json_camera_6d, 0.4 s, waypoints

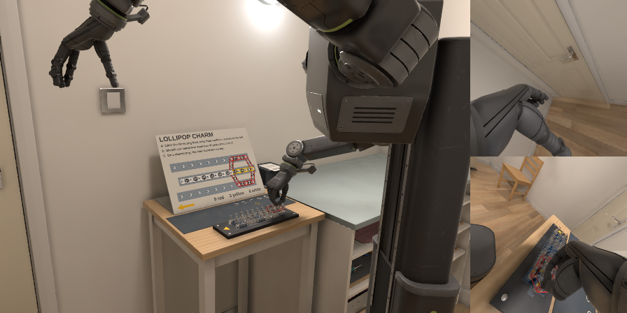R 150 170 1121, -1 97 23, -82 12 -56, 0, tips 14 35 92, 16 44 93, 6 38 53, -8 36 47, -18 35 43. L -281 -144 619, -1 97 23, 100 3 -7, 81, tips 13 10 103, 18 -89 104, 3 -89 105, -11 -90 102, -24 -88 86. Base. Camera 466, 1 -97 -23
{"right": {"position": [0.150, 0.170, 1.121], "rotation": [0.577, 0.193, -0.793, -0.816, 0.122, -0.565], "gripper": 0.000, "thumb": [0.014, 0.035, 0.092], "index": [0.016, 0.044, 0.093], "middle": [0.006, 0.038, 0.053], "ring": [-0.008, 0.036, 0.047], "little": [-0.018, 0.035, 0.043]}, "left": {"position": [-0.281, -0.144, 0.619], "rotation": [0.079, -0.227, 0.971, 0.997, 0.027, -0.075], "gripper": 0.081, "thumb": [0.013, 0.010, 0.103], "index": [0.018, -0.089, 0.104], "middle": [0.003, -0.089, 0.105], "ring": [-0.011, -0.090, 0.102], "little": [-0.024, -0.088, 0.086]}, "base": [0.000, 0.000, 0.000]}

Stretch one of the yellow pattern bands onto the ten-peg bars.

{"right": {"position": [0.156, 0.172, 1.125], "rotation": [0.576, 0.193, -0.794, -0.817, 0.119, -0.564], "gripper": 0.000, "thumb": [0.016, 0.043, 0.087], "index": [0.018, 0.036, 0.088], "middle": [0.006, 0.038, 0.053], "ring": [-0.008, 0.036, 0.046], "little": [-0.018, 0.034, 0.043]}, "left": {"position": [-0.281, -0.144, 0.619], "rotation": [0.079, -0.226, 0.971, 0.997, 0.027, -0.075], "gripper": 0.081, "thumb": [0.013, 0.010, 0.103], "index": [0.018, -0.089, 0.104], "middle": [0.003, -0.089, 0.105], "ring": [-0.011, -0.090, 0.102], "little": [-0.024, -0.088, 0.086]}, "base": [0.000, 0.000, 0.000]}
